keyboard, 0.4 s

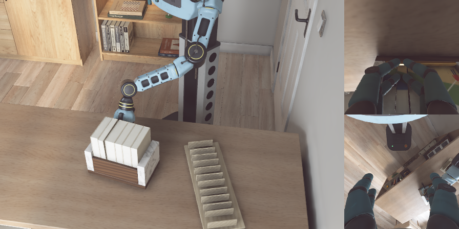R -118 793 1704, 0 100 0, 65 0 -76, 112, tips 19 -66 131, 19 66 131, -19 66 131, -19 -66 131. L -208 1238 1284, -16 88 -44, 94 0 -34, 5, tips 18 10 131, 19 -10 131, -19 -11 131, -19 10 131. Base. Camera 1299, 0 65 76, 100 0 0

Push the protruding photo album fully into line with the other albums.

R> w1 L> d3 r2 w4
